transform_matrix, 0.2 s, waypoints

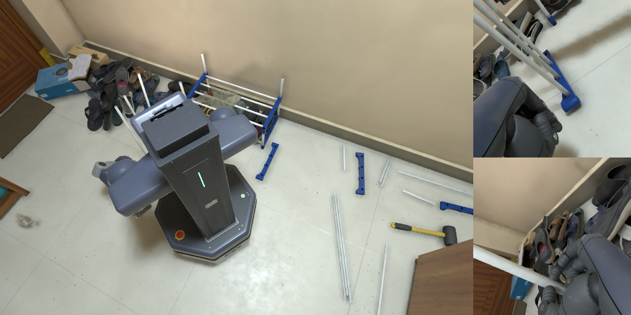R 657 -1 295, 71 70 9, 69 -67 -29, 1, tips 19 33 107, 19 54 108, 7 45 63, -10 42 56, -22 41 51. L 466 257 154, 3 -3 -100, -54 84 -4, 0, tips 21 -44 80, 17 -48 124, 6 -43 74, -10 -41 66, -22 -38 60. Base. Camera -518 56 1586, 43 -22 -88, -54 -84 -5
right matrix: 0.145 0.687 0.712 0.657 -0.264 -0.666 0.697 -0.001 0.953 -0.289 0.085 0.295; gripper: 0.001; thumb: 0.019 0.033 0.107; index: 0.019 0.054 0.108; middle: 0.007 0.045 0.063; ring: -0.010 0.042 0.056; little: -0.022 0.041 0.051
left matrix: -0.843 -0.537 0.026 0.466 -0.538 0.842 -0.031 0.257 -0.005 -0.040 -0.999 0.154; gripper: 0.000; thumb: 0.021 -0.044 0.080; index: 0.017 -0.048 0.124; middle: 0.006 -0.043 0.074; ring: -0.010 -0.041 0.066; little: -0.022 -0.038 0.060
base: 0.000 0.000 0.000

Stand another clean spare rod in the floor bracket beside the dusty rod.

right matrix: 0.127 0.693 0.710 0.646 -0.225 -0.677 0.701 0.010 0.966 -0.249 0.070 0.283; gripper: 0.000; thumb: 0.020 0.052 0.095; index: 0.023 0.035 0.094; ring: -0.011 0.043 0.056
left matrix: -0.843 -0.537 0.025 0.465 -0.538 0.842 -0.031 0.257 -0.005 -0.040 -0.999 0.154; middle: 0.006 -0.043 0.075; little: -0.021 -0.039 0.060
